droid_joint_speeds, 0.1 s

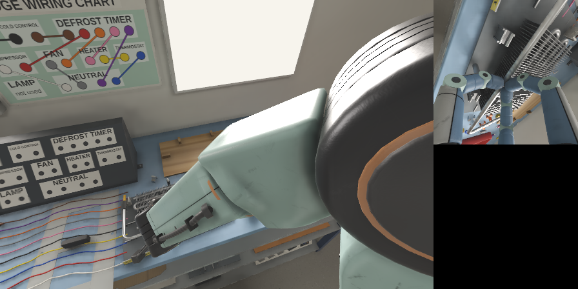R joints -44 7 134 -71 24 103, 336 239 76, 46 4 -89, 89 6 46, 1, tips 0 -12 132, 4 5 133, -6 5 133. Torso joints 210. Base. Camera 54 185 633, 69 -22 -69, -30 -95 0

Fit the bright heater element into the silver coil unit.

[0.00, 0.04, -0.01, -0.07, -0.01, 0.07, 0.78, 0.000, 0.000, 0.000, 0.000, 0.000, 0.000, 0.000, 0.000, 0.000, 0.000, 0.000, 0.000, 0.00]
